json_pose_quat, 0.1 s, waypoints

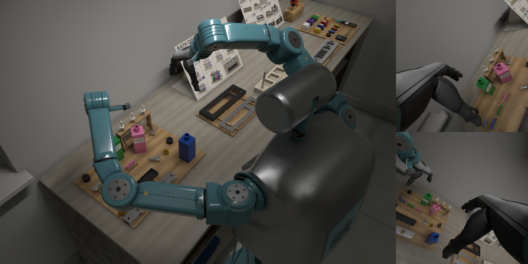R 465 85 488, 0 0 -100, 100 0 0, 96, tips 15 -12 123, 24 105 124, 6 106 125. L 634 325 304, 0 0 -100, -98 20 0, 96, tips 15 12 123, 24 -105 124, 6 -106 125. Base. Camera -216 633 1139, 52 -46 -72, -66 -75 1
{"right": {"position": [0.465, 0.085, 0.488], "rotation": [0.001, -0.707, -0.707, 0.001], "gripper": 0.096, "thumb": [0.015, -0.012, 0.123], "index": [0.024, 0.105, 0.124], "middle": [0.006, 0.106, 0.125]}, "left": {"position": [0.634, 0.325, 0.304], "rotation": [0.002, 0.632, -0.775, 0.001], "gripper": 0.096, "thumb": [0.015, 0.012, 0.123], "index": [0.024, -0.105, 0.124], "middle": [0.006, -0.106, 0.125]}, "base": [0.000, 0.000, 0.000]}

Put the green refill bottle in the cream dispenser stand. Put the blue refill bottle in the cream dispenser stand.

{"right": {"position": [0.466, 0.083, 0.479], "rotation": [0.000, -0.707, -0.707, 0.000], "thumb": [0.015, -0.009, 0.124], "index": [0.024, 0.098, 0.125], "middle": [0.006, 0.102, 0.125]}, "left": {"position": [0.636, 0.323, 0.301], "thumb": [0.015, 0.009, 0.124], "index": [0.024, -0.098, 0.125], "middle": [0.006, -0.102, 0.125]}}
